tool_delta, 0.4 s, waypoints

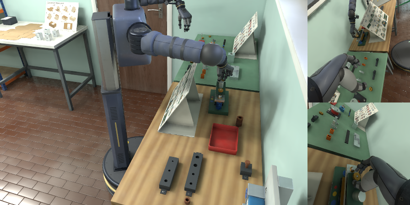R 374 739 1298, 0 100 -1, 65 0 76, 28, tips 15 25 125, 23 68 126, 7 68 125, -10 40 66, -22 40 59. L 188 579 1769, 0 100 0, -45 0 89, 57, tips 15 -11 124, 24 -82 125, 6 -83 126, -10 -40 66, -21 -40 59. Base. Camera 1672, -2 56 83, 100 4 0

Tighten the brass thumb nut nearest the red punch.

R500500500500500500494t499501500i500494500m500495500r500500500l501499500 L500500500500500500499t500500500i500500500m500500500r500500500l500500500
